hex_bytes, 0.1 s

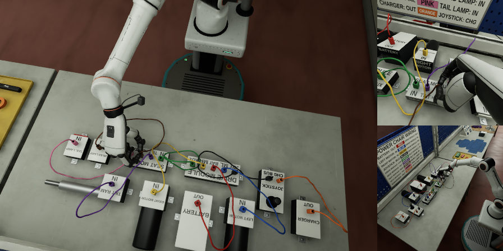R -175 871 231, 40 91 -14, -31 0 -95, 0, tips 25 54 155, 27 76 157, 9 63 95, -14 59 84, -30 58 76. Base. Camera 1790, 1 93 37, 100 -1 0

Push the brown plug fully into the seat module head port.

7FF7FC809800800800FFF8028107F67FF7F27FD800800800800800800800800800800800800
